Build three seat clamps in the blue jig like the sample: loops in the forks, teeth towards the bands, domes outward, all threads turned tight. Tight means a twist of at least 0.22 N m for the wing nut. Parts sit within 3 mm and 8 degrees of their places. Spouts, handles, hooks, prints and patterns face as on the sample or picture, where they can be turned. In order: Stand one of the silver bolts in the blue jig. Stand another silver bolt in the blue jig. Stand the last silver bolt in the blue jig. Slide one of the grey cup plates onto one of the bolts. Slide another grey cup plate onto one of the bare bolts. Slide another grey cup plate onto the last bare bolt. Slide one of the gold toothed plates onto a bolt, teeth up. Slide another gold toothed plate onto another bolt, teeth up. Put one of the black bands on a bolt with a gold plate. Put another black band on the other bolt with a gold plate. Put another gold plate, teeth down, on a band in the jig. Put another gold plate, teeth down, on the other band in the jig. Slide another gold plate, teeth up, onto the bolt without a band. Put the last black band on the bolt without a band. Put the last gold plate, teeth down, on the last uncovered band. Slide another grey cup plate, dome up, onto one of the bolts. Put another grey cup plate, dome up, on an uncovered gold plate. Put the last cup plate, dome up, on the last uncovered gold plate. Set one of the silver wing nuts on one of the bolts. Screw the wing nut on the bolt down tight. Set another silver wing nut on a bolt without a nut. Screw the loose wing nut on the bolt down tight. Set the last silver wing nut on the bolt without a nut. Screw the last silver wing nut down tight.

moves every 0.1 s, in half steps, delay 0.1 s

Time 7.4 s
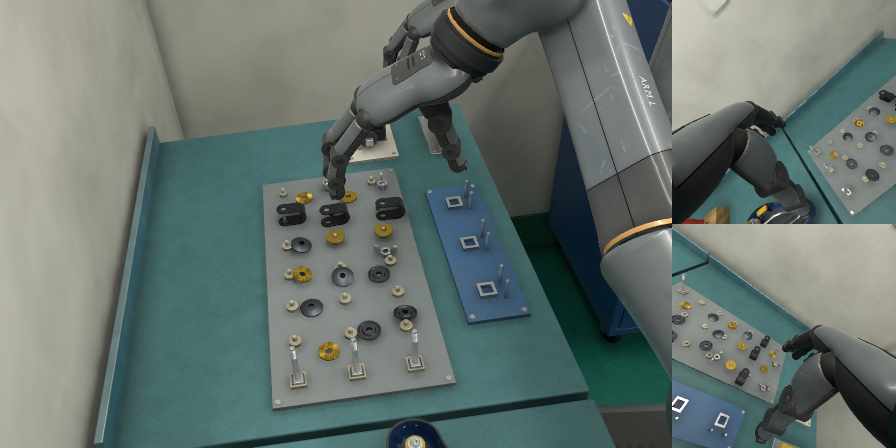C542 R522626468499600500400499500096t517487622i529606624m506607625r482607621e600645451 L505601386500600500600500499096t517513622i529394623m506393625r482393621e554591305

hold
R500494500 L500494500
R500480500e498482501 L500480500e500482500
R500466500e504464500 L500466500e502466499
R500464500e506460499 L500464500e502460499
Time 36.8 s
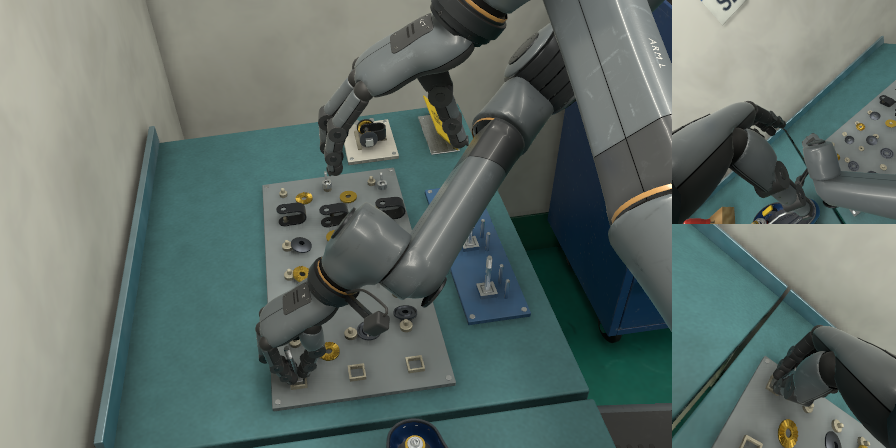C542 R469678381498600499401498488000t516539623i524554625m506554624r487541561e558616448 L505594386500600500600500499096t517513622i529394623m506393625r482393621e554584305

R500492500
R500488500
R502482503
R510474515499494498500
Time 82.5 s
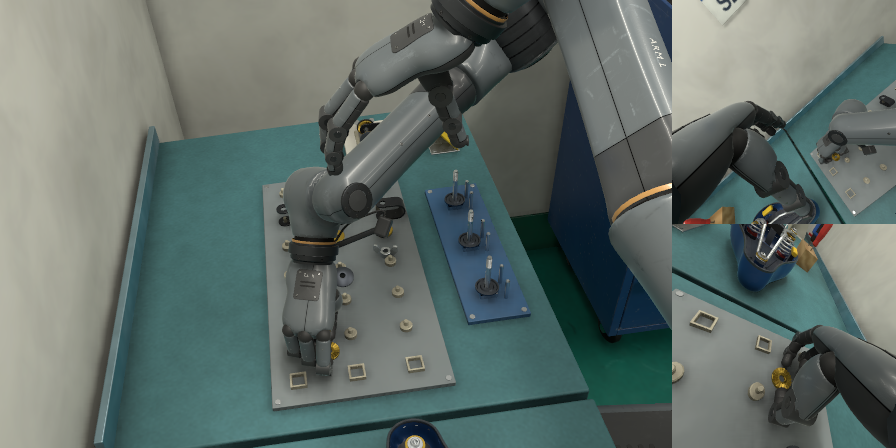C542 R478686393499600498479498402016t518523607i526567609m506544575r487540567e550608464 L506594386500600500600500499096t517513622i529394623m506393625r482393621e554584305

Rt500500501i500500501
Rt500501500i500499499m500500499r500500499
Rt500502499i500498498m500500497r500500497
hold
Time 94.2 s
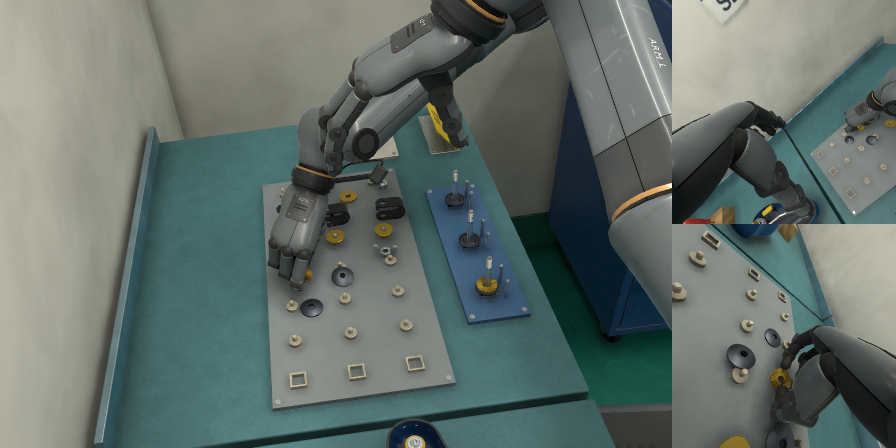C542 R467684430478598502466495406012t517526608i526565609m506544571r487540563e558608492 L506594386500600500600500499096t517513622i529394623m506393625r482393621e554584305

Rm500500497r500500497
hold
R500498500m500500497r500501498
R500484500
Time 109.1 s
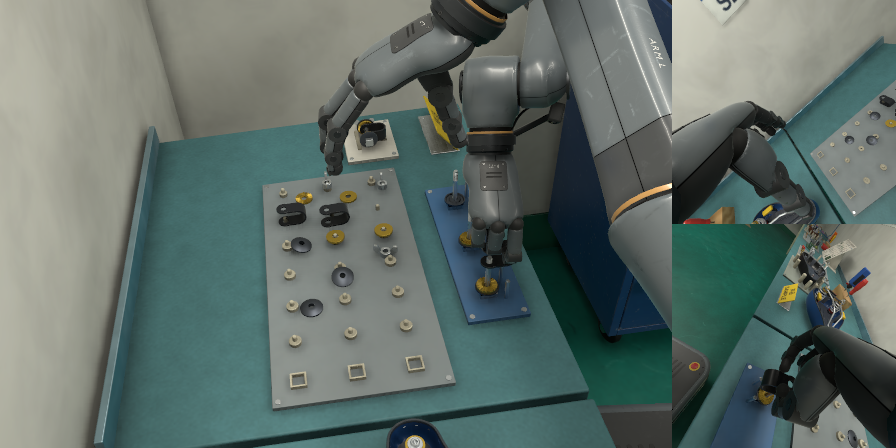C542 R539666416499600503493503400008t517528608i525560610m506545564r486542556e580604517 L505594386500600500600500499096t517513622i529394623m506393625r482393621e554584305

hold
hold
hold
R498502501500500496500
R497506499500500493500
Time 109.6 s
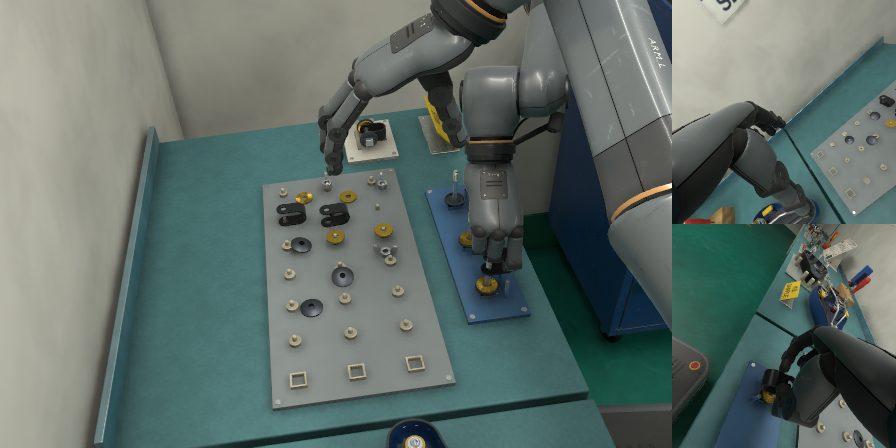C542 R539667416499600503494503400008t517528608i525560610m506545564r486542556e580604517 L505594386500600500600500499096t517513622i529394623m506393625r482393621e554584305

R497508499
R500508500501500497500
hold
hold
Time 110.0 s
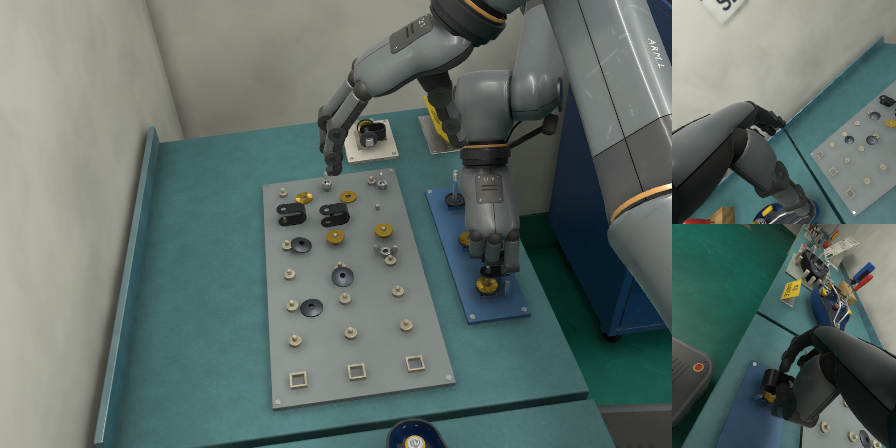C542 R539669416503600504494504400008t517528608i525560610m506545564r486542556e579605516 L505594386500600500600500499096t517513622i529394623m506393625r482393621e554584305

hold
R497504499499500503500
R494510499501500506500
R494514499
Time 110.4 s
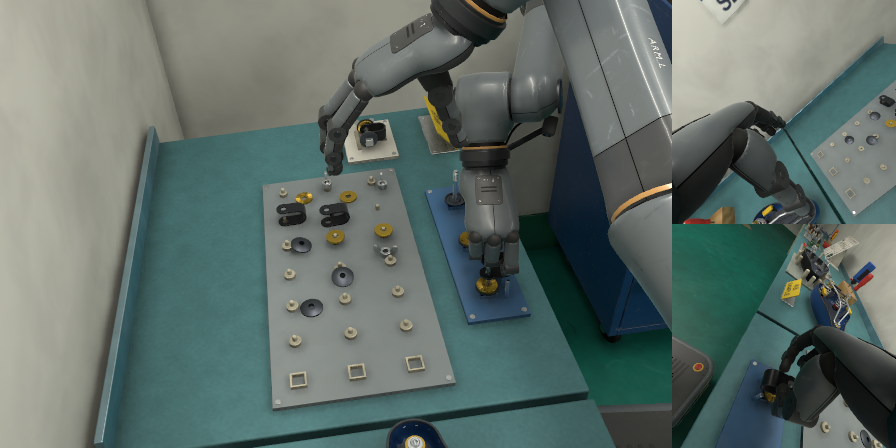C542 R538670416500600504494504400008t517528608i525560610m506545564r486542556e580605516 L505594386500600500600500499096t517513622i529394623m506393625r482393621e554584305

R494512499
R496512500
R498510501
R502506499
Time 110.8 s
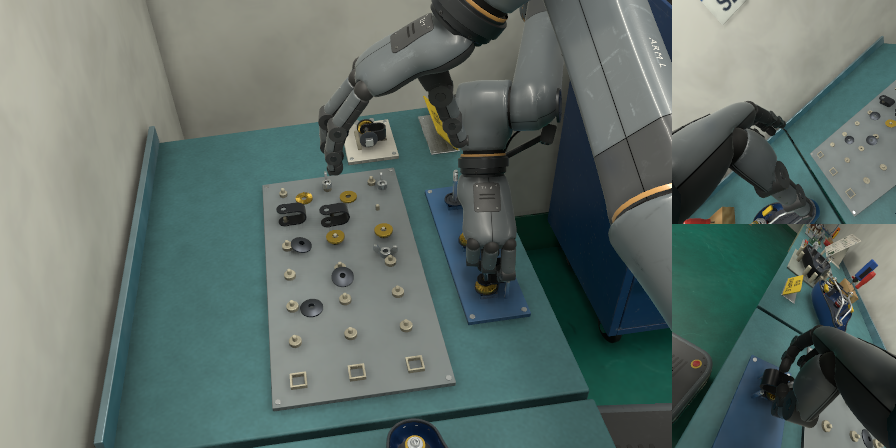C542 R538673416500600504494504400008t517528608i525560610m506545564r486542556e580606515 L506594386500600500600500499096t517513622i529394623m506393625r482393621e554584305

R504504500
R506502501
R506502501
R504502500
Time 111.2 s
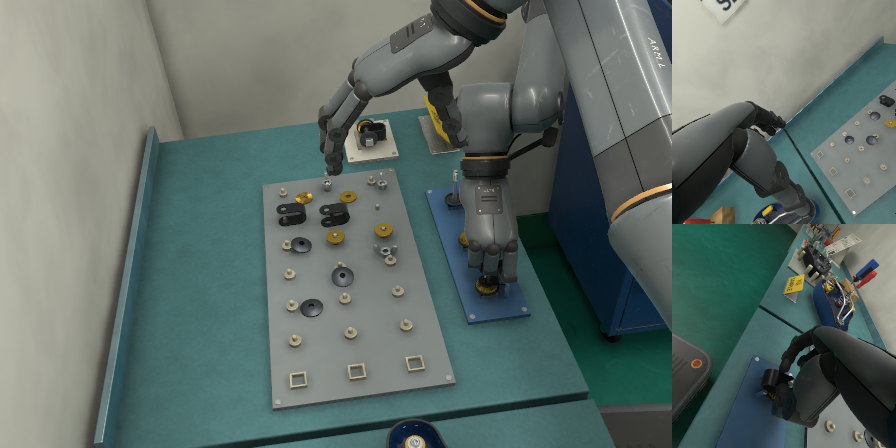C542 R539673416500600504493504400007t517528608i525560610m506545564r486542556e580607515 L505594386500600500600500499096t517513622i529394623m506393625r482393621e554584305

R504502500
R503502501
hold
hold
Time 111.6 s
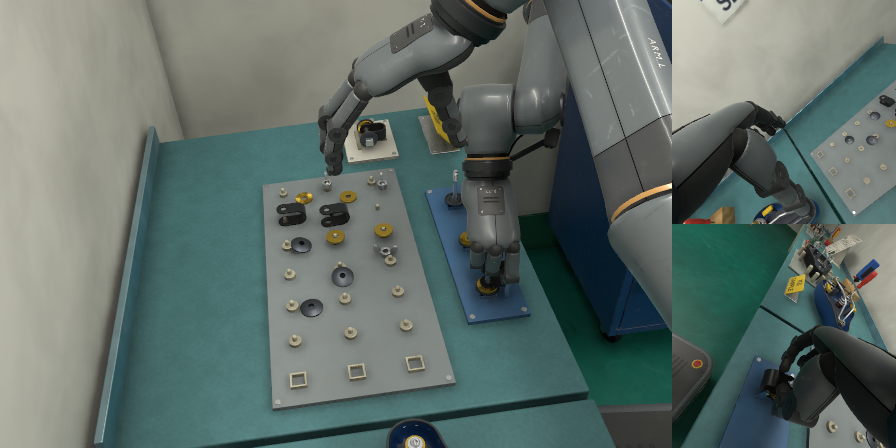C542 R539674416500600504493504400007t517528608i525560610m506545564r486542556e581607515 L505594386500600500600500499096t517513622i529394623m506393625r482393621e554584305

hold
Rt501509497i499492496
Rt500500499i500499500
Rt500499500i500501500
Rt500498500i500502500
Rt500497500i500504500m500500501
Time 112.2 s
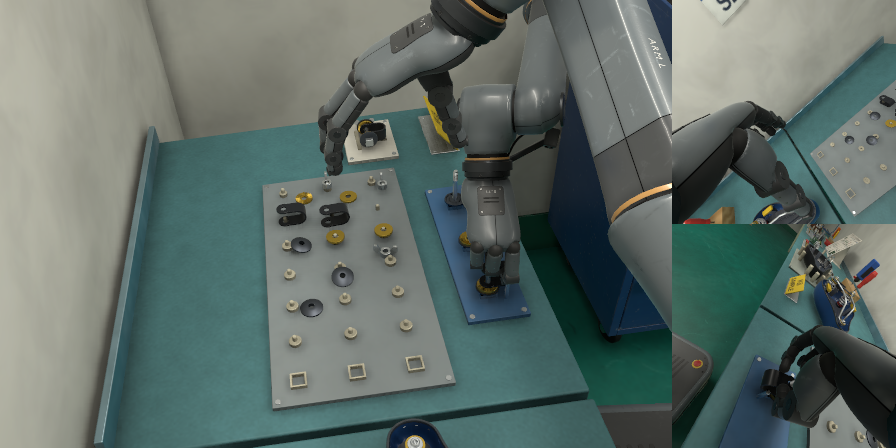C542 R539674416500600504493504400008t517528608i525560610m506545564r486542556e581607515 L505594386500600500600500499096t517513622i529394623m506393625r482393621e554584305

Rt500493500i501509499m500499505r500499505
Rt501496499m500498507
Rm500499507r500499505
Rt500501500m500500506r500499505
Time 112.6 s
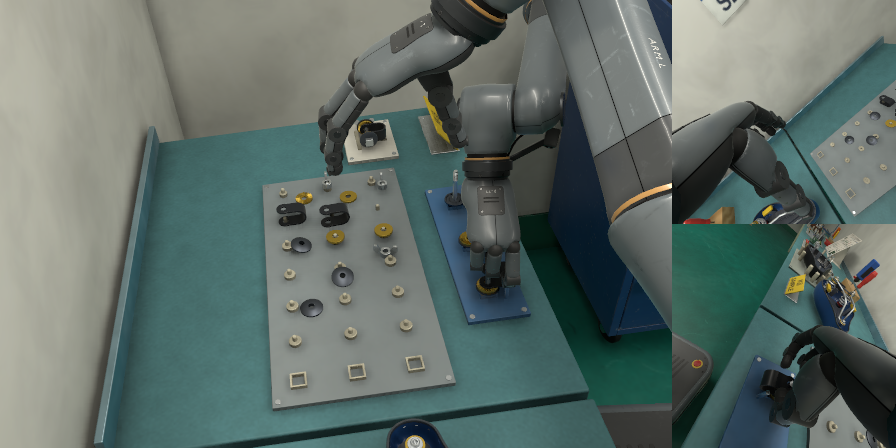C542 R539674416500600504493504400017t517522608i526569609m506543569r487541561e581607515 L505594386500600500600500499096t517513622i529394623m506393625r482393621e554584305

Rm500501506r500499505
Rm500501504
Rm500501505
Rm500501505
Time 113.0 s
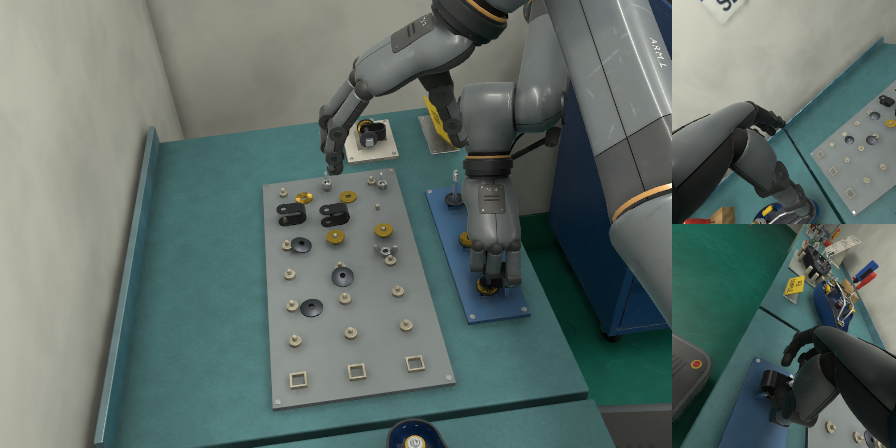C542 R539673416499600504494504400017t517523608i526570609m506543572r487540566e581607515 L506594386500600500600500499096t517513622i529394623m506393625r482393621e554584305

Rm500501506
R496498500m500501506
R486482500
R459474507m500501504
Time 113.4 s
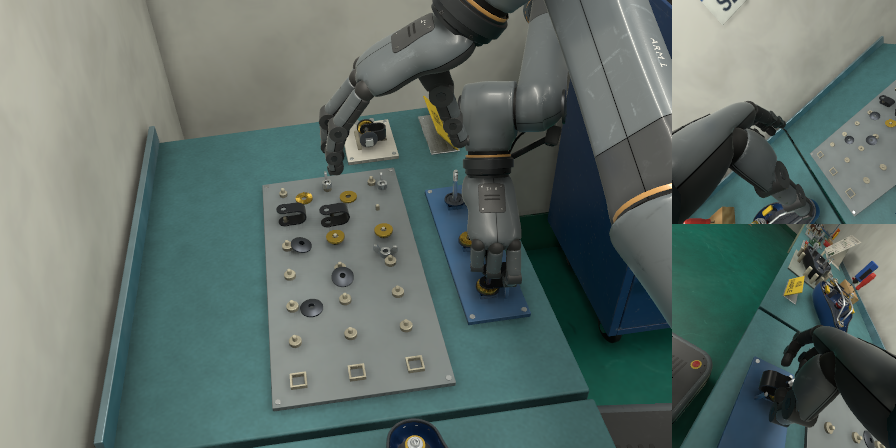C542 R539672416499600504494504400017t517523608i526570609m506544577r487540566e580606515 L506594386500600500600500499096t517513622i529394623m506393625r482393621e554584305

R426476518m500500499
R407486537m500500497
R404496553497500499500
R407504566
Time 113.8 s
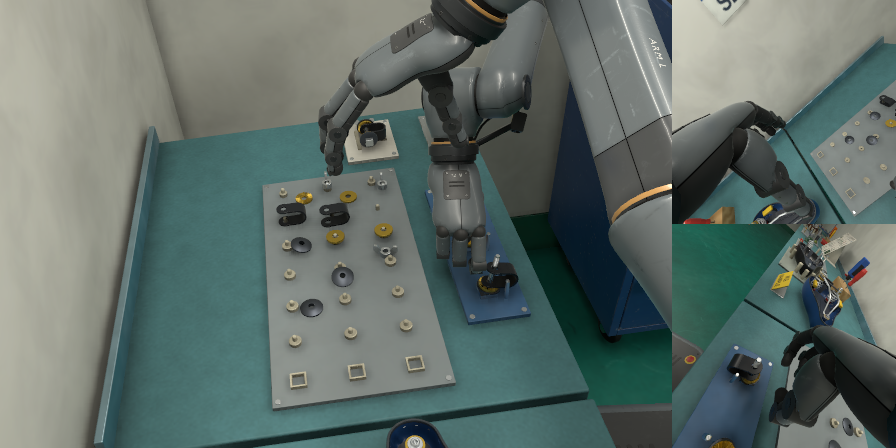C542 R523668421500600504494504400017t517523608i526570609m506544576r487540566e573600515 L505594386500600500600500499096t517513622i529394623m506393625r482393621e554584305

R407506570497498502500
R407506570497498502500
R407508570
R409506569498498501500
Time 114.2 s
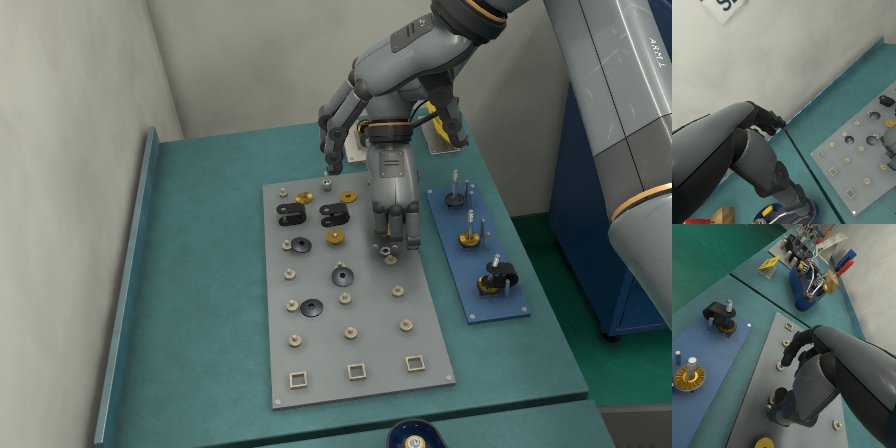C542 R503669436499600501494501400017t517523608i526570609m506544576r487540566e568598513 L506594386500600500600500499096t517513622i529394623m506393625r482393621e554584305

R409506569497498502500
R409506569
R410508568498500501500
R424506559
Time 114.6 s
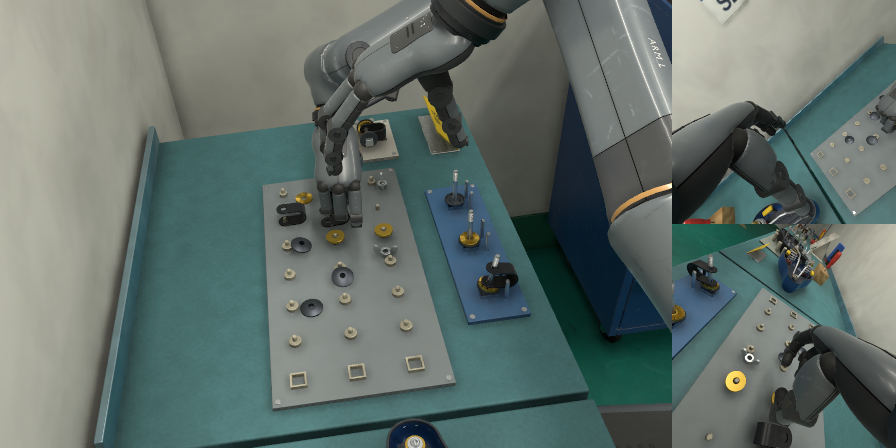C542 R483670451499600499496499400017t517523608i526570609m506544576r487540566e560598505 L505594386500600500600500499096t517513622i529394623m506393625r482393621e554584305

R442504543500500500500
R465502527
hold
hold
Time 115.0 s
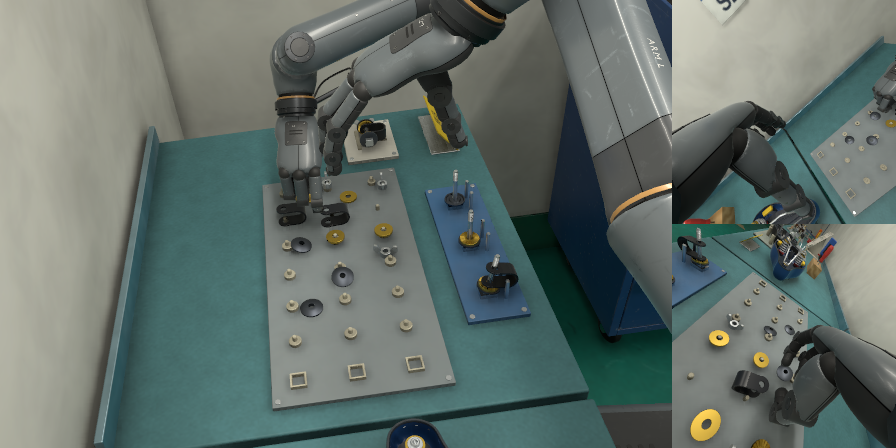C542 R473671459499600498496498400017t517523608i526570609m506544576r487540566e554597498 L505594386500600500600500499096t517513622i529394623m506393625r482393621e554584305

R501500502
hold
R508504502
R523510502
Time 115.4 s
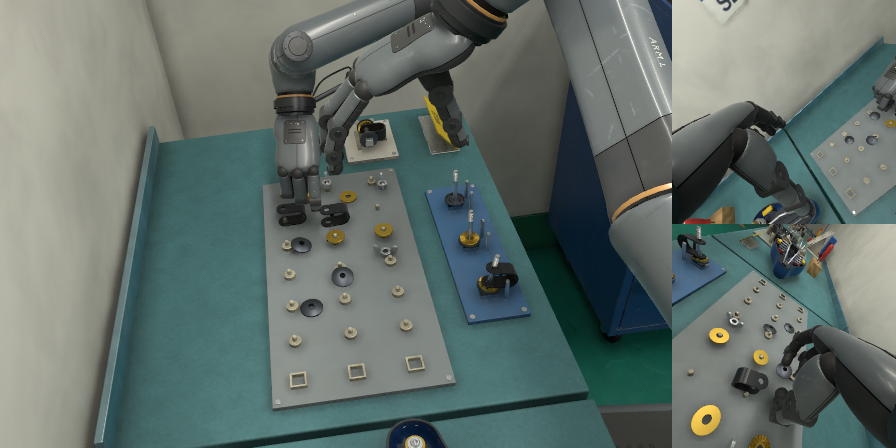C542 R473671459499600499496499400017t517523608i526570609m506544576r487540566e554597499 L505594386500600500600500499096t517513622i529394623m506393625r482393621e554584305

R535518507e526504531
R538524507500502500500
R529528505
R514528500
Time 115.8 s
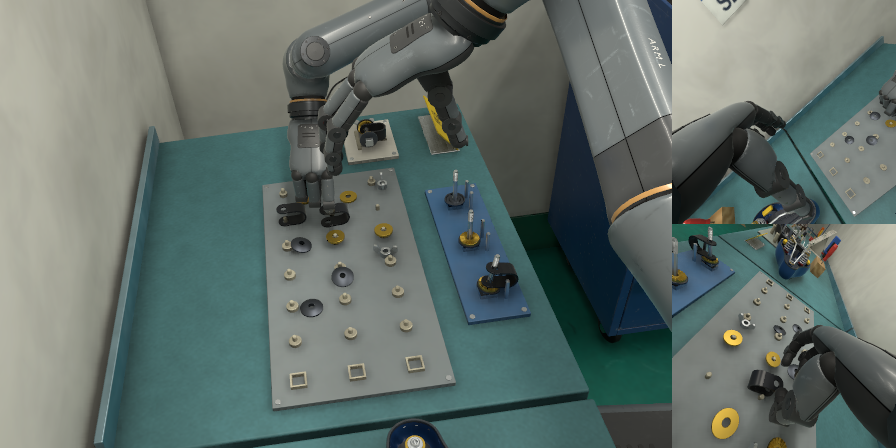C542 R480675460499600499495499400017t517523608i526570609m506544576r487540566e560599504 L506594386500600500600500498096t517513622i529394623m506393625r482393621e554584305

R503520501
R500510500
hold
hold
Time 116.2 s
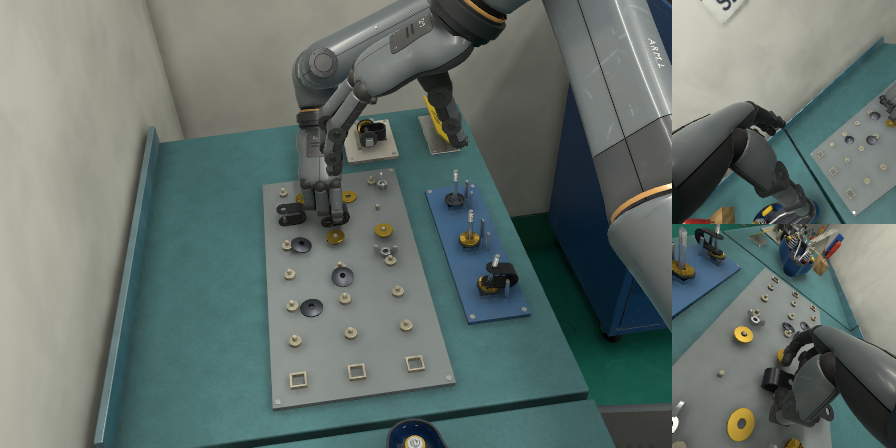C542 R480679460499600499495499400017t517523608i526570609m506544576r487540566e560600503 L505594386500600500600500499096t517513622i529394623m506393625r482393621e554584305

Rt500503500i500497500
Rt500505500i499495500
hold
Ri499495500
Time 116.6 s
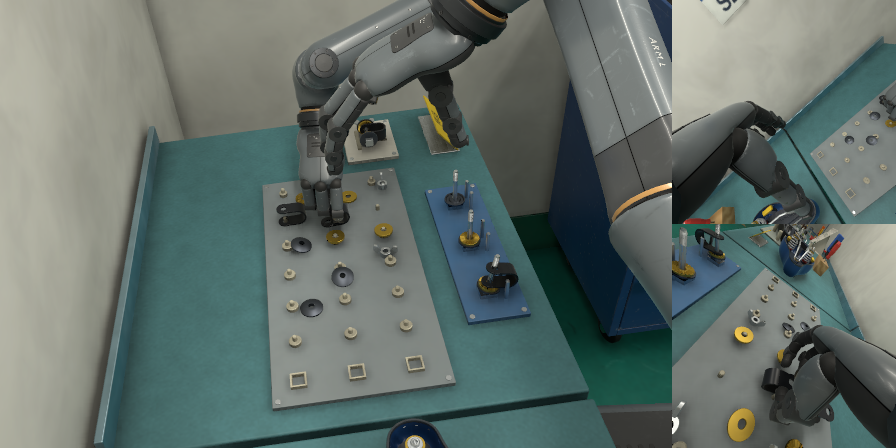C542 R481679460499600499495499400014t517525608i526567609m506544576r487540566e560600503 L506594386500600500600500499096t517513622i529394623m506393625r482393621e555584305

Rt500502500i499495500
Ri499495500
Rt500502500i499495500
Rt500500499i500499499m500499499
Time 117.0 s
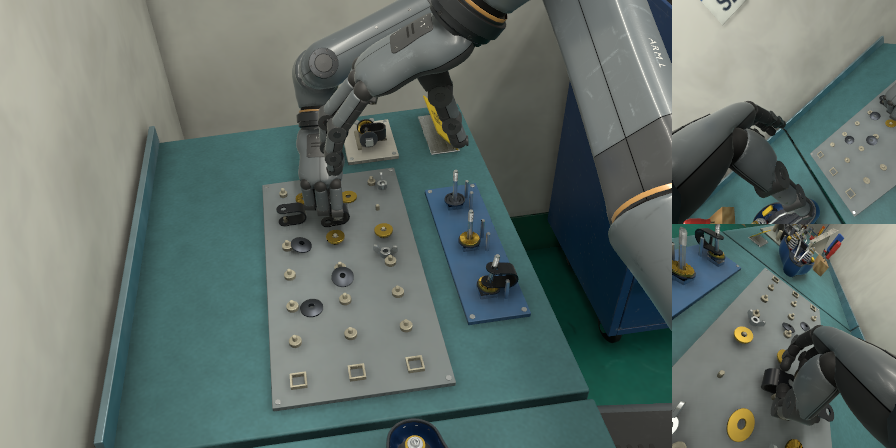C542 R480679460499600499495499400008t517528608i525561609m506544576r487540566e560600503 L506594386500600500600500499096t517513622i529394623m506393625r482393621e555584305

Rt501502498i500497498m500499497r500500499
Rt501505497i500496497r500500497
Rm500500497
Rt500505498i499494497m500500497r500500497
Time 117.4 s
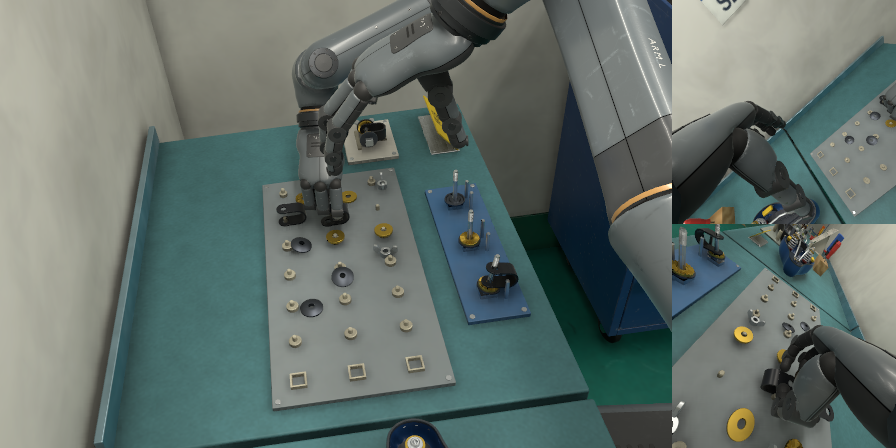C542 R480679460499600499495499400007t517529607i525561609m506543573r487540564e560600503 L505594386500600500600500499096t517513622i529394623m506393625r482393621e555584305

Rm500500497r500500497
Rm500500497r500500497
Rm500500497r500500497
R500498500t501507498i500492497m500500497r500500497
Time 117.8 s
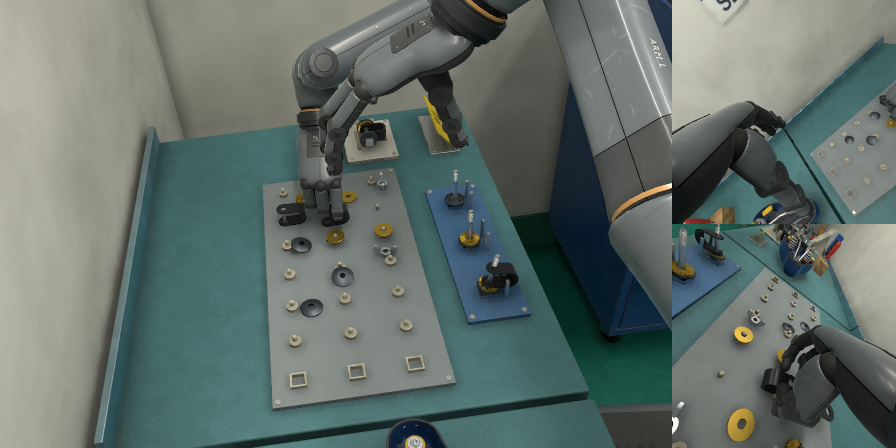C542 R480679460499600499495499400007t517529607i525561609m506544569r487540561e560600503 L505594386500600500600500499096t517513622i529394623m506393625r482393621e555584305

R500484500t501511496i499488494m500500497r500501498
R503468498t502515493i499485491m500500497
R525458487500502500500t502516493m500501498r500501499
R552456474503502501500t503517492i499484491m500501498r500501499
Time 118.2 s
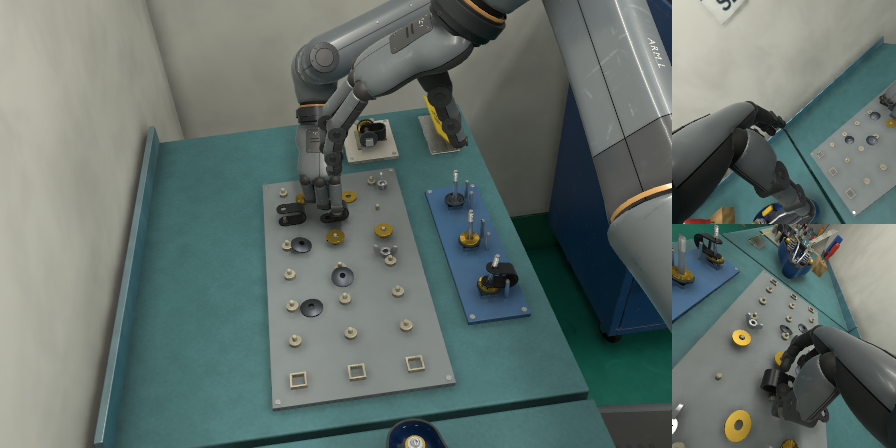C542 R481675460499600499495499400007t517528608i525560609m506544565r487541558e562598507 L505594386500600500600500499096t517513622i529394623m506393625r482393621e555584305

R578460463503502501500e550474561
R594464455503504501500r500501499
R601466451502504499500
R600466449502502499500
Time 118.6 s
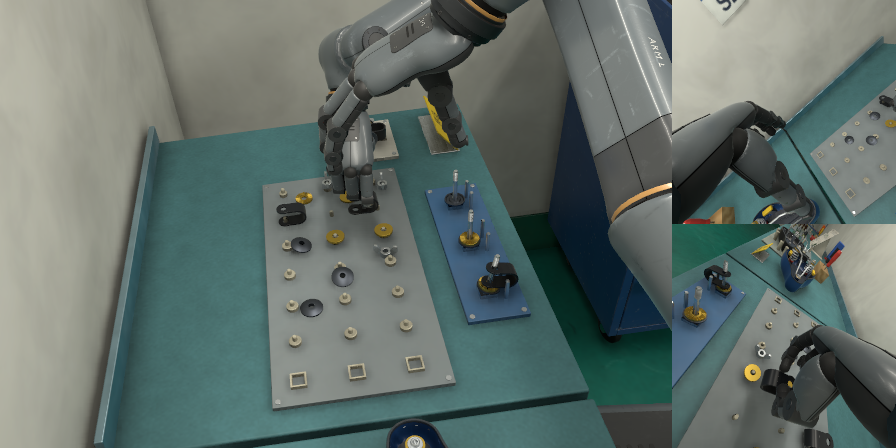C542 R495667453498600501492501400007t517528608i525560610m506545564r487542557e570594517 L505594386500600500600500498096t517513622i529394623m506393625r482393621e555584305

R596466449502502499500
R591468453502502499500
R571474463502502499500
R550482474
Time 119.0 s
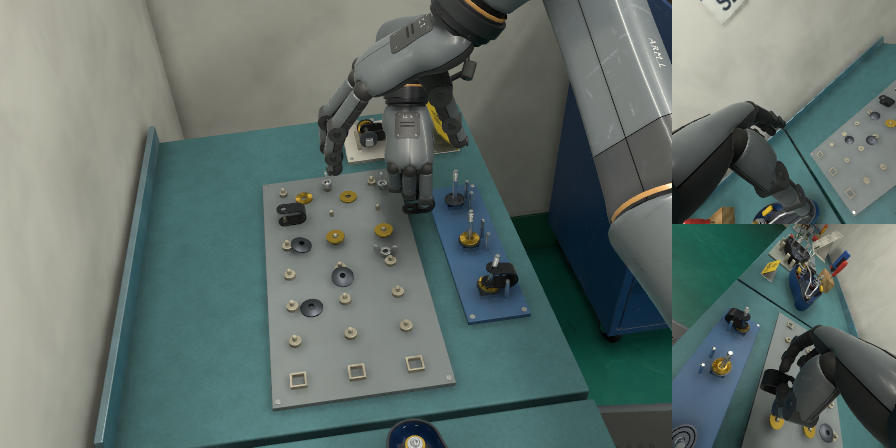C542 R516660443498600503490503401007t517528608i525560610m506545564r486543557e580589524 L505594386500600500600500498096t517513622i529394623m506393625r482393621e555584305

R525492487
hold
hold
hold
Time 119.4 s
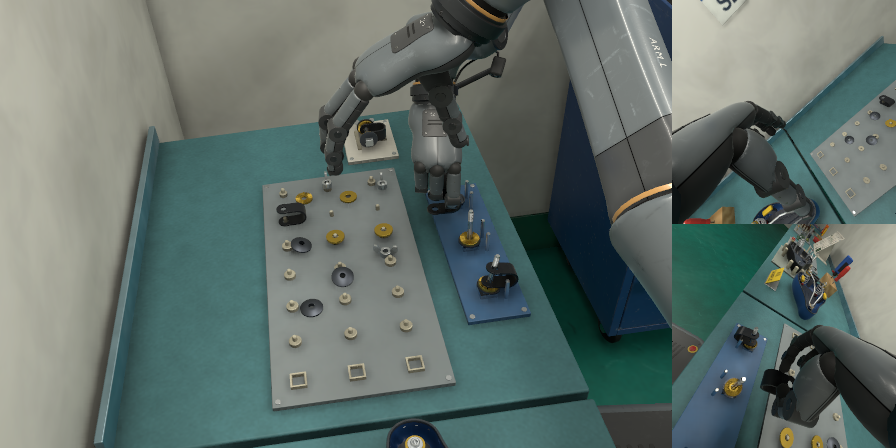C542 R523658440499600504490503401007t517528608i525560610m506545564r486543557e582588526 L505594386500600500600500499096t517513622i529394623m506393625r482393621e555584305

R518500503
R538502504500498500500
R548502505
R549504507502496499500
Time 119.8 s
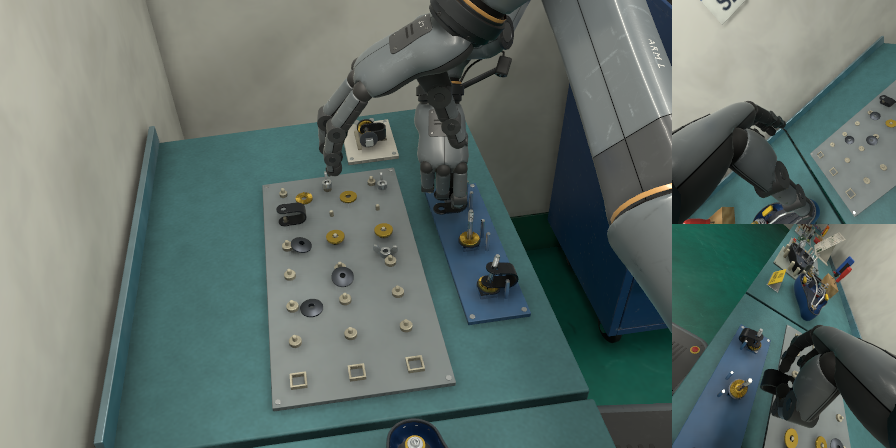C542 R527659440499600503490503401007t517528608i525560610m506545564r486543557e586586528 L505594386500600500600500499096t517513622i529394623m506393625r482393621e555584305

R544506506
R535510504499498498500
R520508502499498498500
R506506501
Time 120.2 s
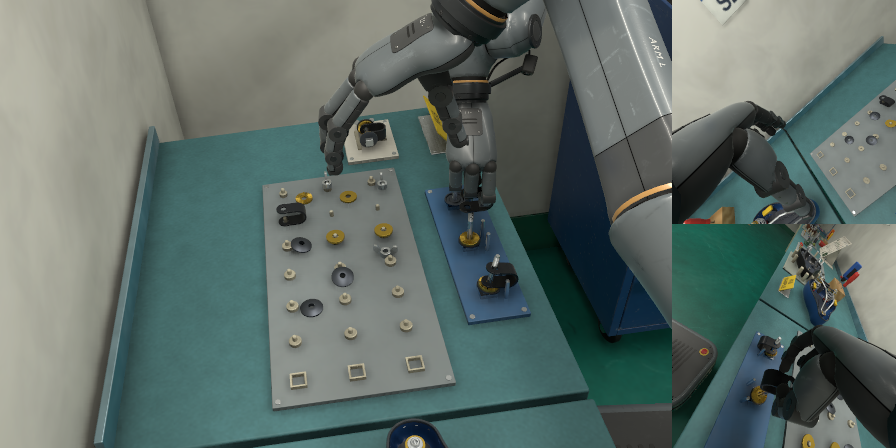C542 R535660441499600504492504400007t517528608i525560610m506545564r486543557e589585530 L505594386500600500600500499096t517513622i529394623m506393625r482393621e555584305

R499504498
R499506498
R499504498
R500504500
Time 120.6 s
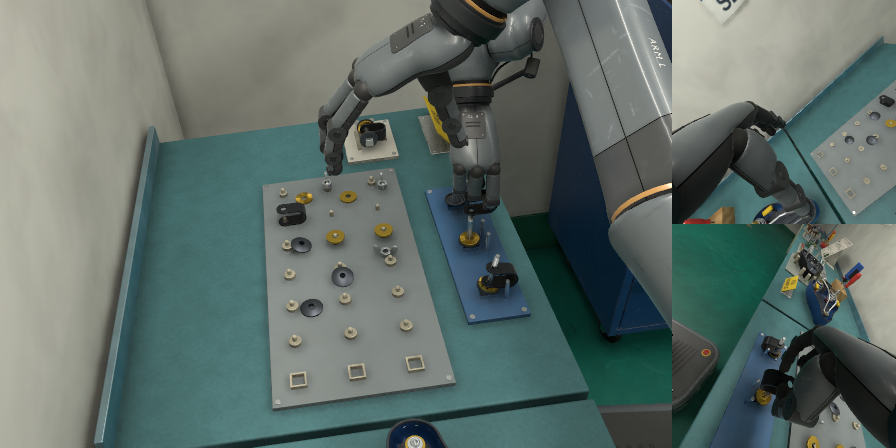C542 R536661441499600504493504400007t517528608i525560610m506545564r486543557e590586529 L505594386500600500600500499096t517513622i529394623m506393625r482393621e555584305

R500504500
R500504500
hold
hold
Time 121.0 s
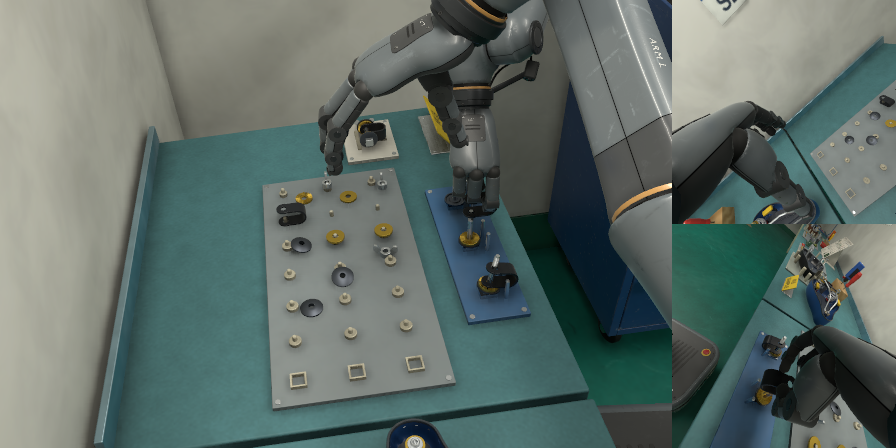C542 R536662441499600504493504400007t517528608i525560610m506545564r486543557e589586529 L505594386500600500600500499096t517513622i529394623m506393625r482393621e555584305

hold
R501520502
R503536501
R502528499
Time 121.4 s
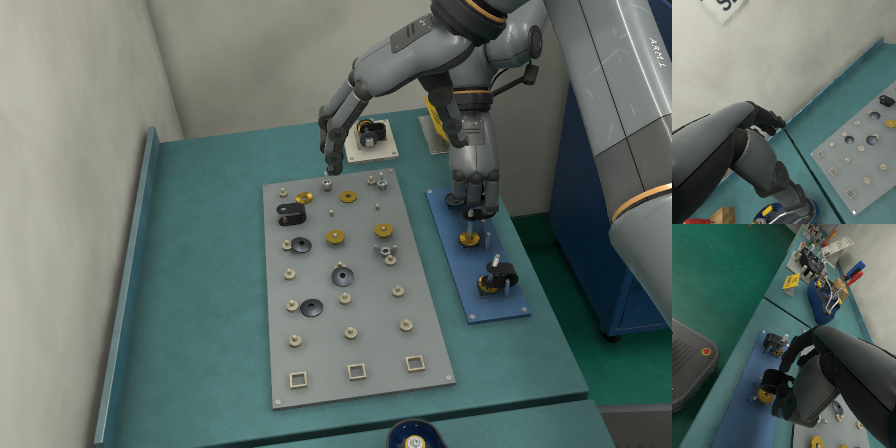C542 R536666441500600504493504400007t517528608i525560610m506545564r486543557e590588529 L506594386500600500600500499096t517513622i529394623m506393625r482393621e555584305

hold
hold
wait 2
R498502501501500497500e493496500
R498506501499500494500e489498497
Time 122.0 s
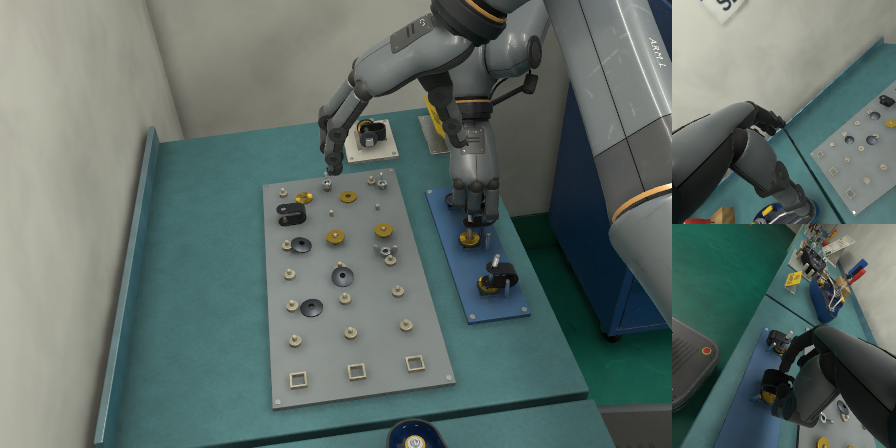C542 R536667441500600504493504400007t517528608i525560610m506545564r486543557e589589528 L506594386500600500600500499096t517513622i529394623m506393625r482393621e555584305

R498508501499500494500
R498508501
hold
hold
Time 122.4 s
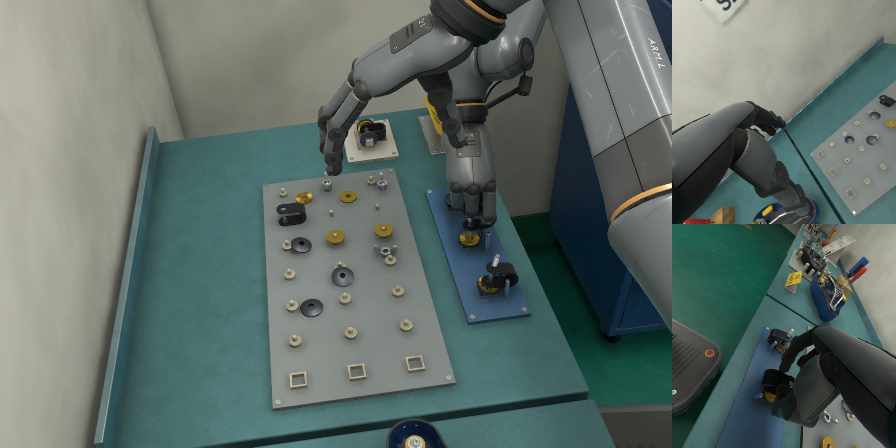C542 R536669441503600503493503400007t517528608i525560610m506545564r486543557e588589528 L505594386500600500600500499096t517513622i529394623m506393625r482393621e554584305

hold
R499504498500500504500
R496510498501500506500
R496512498
